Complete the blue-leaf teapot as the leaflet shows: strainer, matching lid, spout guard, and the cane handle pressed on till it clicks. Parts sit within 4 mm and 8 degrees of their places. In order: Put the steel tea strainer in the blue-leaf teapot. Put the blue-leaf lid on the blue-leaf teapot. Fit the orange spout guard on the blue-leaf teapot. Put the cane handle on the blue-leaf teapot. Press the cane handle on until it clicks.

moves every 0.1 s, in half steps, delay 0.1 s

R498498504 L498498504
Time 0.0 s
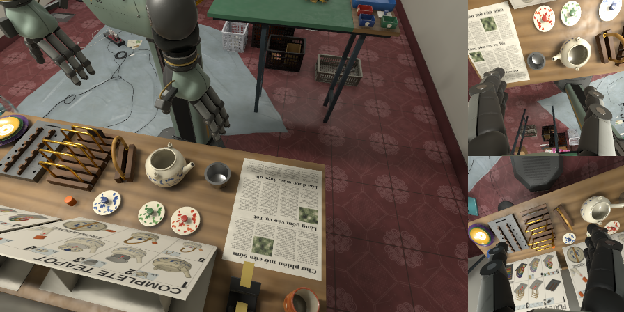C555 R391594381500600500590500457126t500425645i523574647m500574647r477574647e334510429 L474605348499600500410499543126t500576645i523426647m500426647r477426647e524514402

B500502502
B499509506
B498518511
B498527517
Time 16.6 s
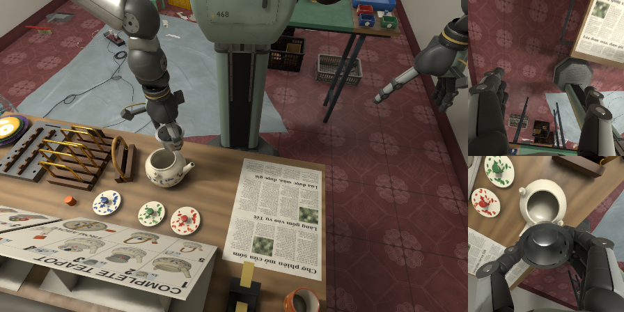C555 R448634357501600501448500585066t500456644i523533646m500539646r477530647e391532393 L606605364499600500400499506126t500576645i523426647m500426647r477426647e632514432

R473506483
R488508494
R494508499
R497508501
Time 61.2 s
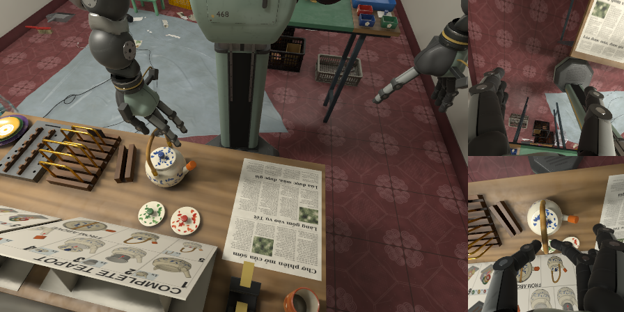C555 R445623353502600501597498477015t500483645i523587641m500515646r477587640e389529398 L607605364499600500400499506126t500576645i523426647m500426647r477426647e632514432

Ri500512491m500501500r500510493
Rr500508494
Rt500501500i500507494m500499500r500507494
Rt500504500m500496500
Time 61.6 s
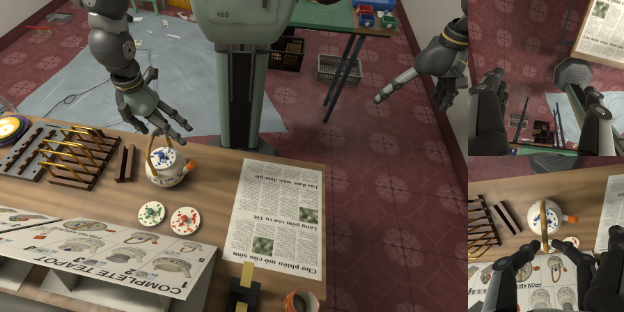C555 R445623353502600501597498477017t500482644i523600631m500516646r477599632e389529398 L607605364499600500400499506126t500576645i523426647m500426647r477426647e632514432

Ri500502498
Rt500504500m500496500
Rt500504500m500496500
Rt500504500m500496500
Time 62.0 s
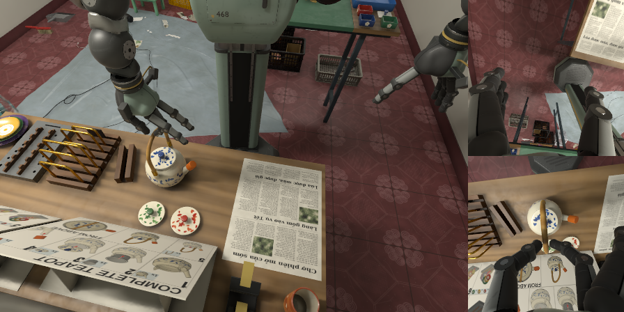C555 R445623353502600501597498477009t500486644i523602629m500512646r477602629e389529398 L607605364499600500400499506126t500576645i523426647m500426647r477426647e632514432

Rt500504500m500496500
R498502504t500504500m500496500
R498506504t500504500m500496500
R499508502t500504500m500496500
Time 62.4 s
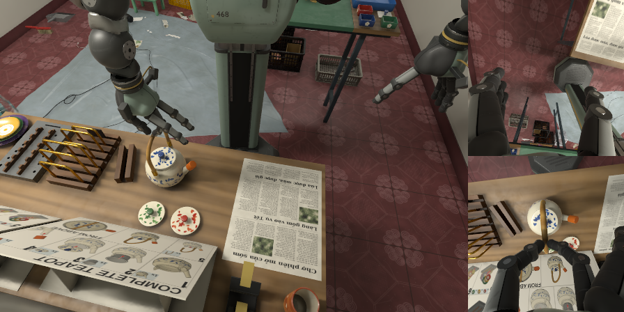C555 R445623353502600501597498477001t500490644i523603629m500508646r477602629e389529398 L607605364499600500400499506126t500576645i523426647m500426647r477426647e632514432

R499508502t500504500m500496500
R499508502t500504498i500499501m500492497r500499501
R498510504i500498502m500492496r500498502
R496514503r500497503
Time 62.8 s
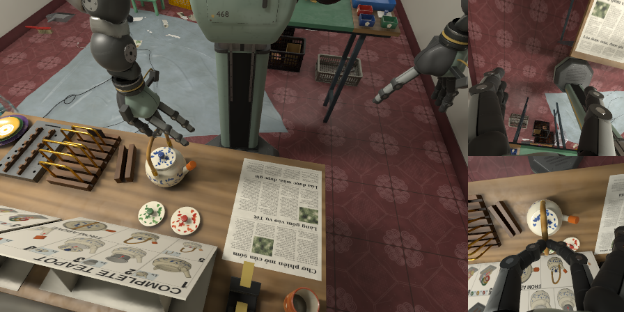C555 R445624353502600501597498477000t500492644i523602629m500506646r477602629e389530397 L607605364499600500400499506126t500576645i523426647m500426647r477426647e632514432

R496516503i500497503m500493497r500497503
R496516503t500504499i500496503m500494498r500496504
R497518501i500496504r500495504
R499520502i500496503m500494498r500497502
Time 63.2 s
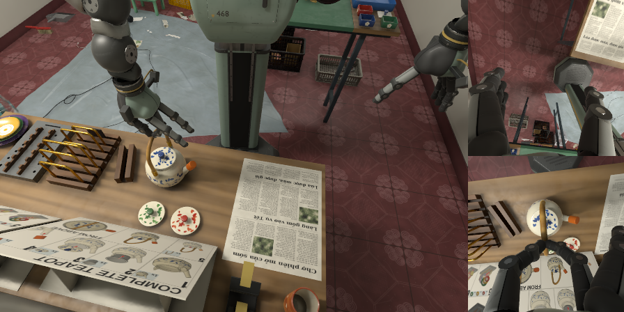C555 R445625353502600500597498477000t500491644i523599632m500506645r477599632e389531397 L607605364499600500400499506126t500576645i523426647m500426647r477426647e632514432

hold
Rr500499500
hold
R496514503
R498508504
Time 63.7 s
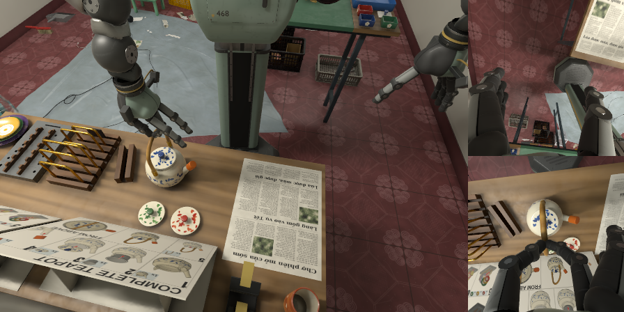C555 R445625353502600500597498477000t500492644i523595635m500506646r477595635e389531397 L607605364499600500400499506126t500576645i523426647m500426647r477426647e632514432

R498500504
R499494502
R499490502
R499490502
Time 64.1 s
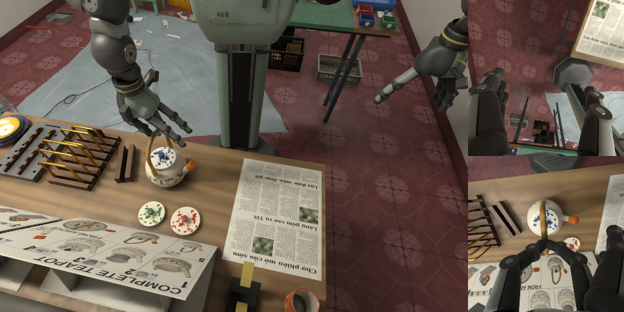C555 R445624353502600501597498477000t500492644i523595635m500505646r477595635e389530397 L607605363499600500400499506126t500576645i523426647m500426647r477426647e632514432

R498492504t500504498i500499501m500493497r500500501
Rt500505498m500491496r500499501
Rt500506497i500498502m500490495r500498502
Rt500507497i500497502m500488495r500497502
